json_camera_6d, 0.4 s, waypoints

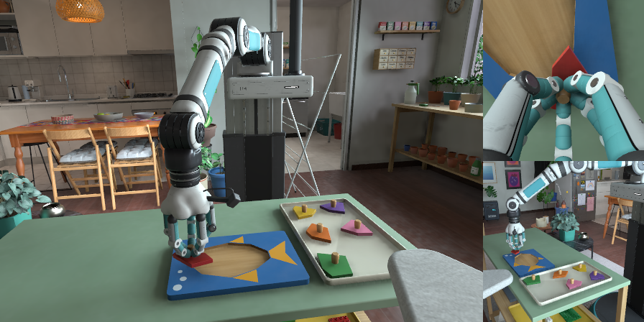R -108 187 629, 2 96 28, -91 13 -38, 11, tips 0 -13 146, 13 -4 146, 8 11 146, -8 11 146, -13 -4 146. Base. Camera 416, -3 -96 -28
{"arm": {"position": [-0.108, 0.187, 0.629], "rotation": [0.404, 0.243, -0.882, -0.915, 0.133, -0.382], "gripper": 0.011, "thumb": [0.000, -0.013, 0.146], "index": [0.013, -0.004, 0.146], "middle": [0.008, 0.011, 0.146], "ring": [-0.008, 0.011, 0.146], "little": [-0.013, -0.004, 0.146]}, "base": [0.000, 0.000, 0.000]}

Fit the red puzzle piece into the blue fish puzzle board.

{"arm": {"position": [-0.108, 0.170, 0.625], "rotation": [0.416, 0.243, -0.876, -0.909, 0.138, -0.394], "gripper": 0.000, "thumb": [0.000, -0.006, 0.142], "index": [0.002, 0.000, 0.139], "middle": [0.001, 0.001, 0.139], "ring": [-0.001, 0.001, 0.139], "little": [-0.001, -0.001, 0.139]}, "base": [0.000, 0.000, 0.000]}
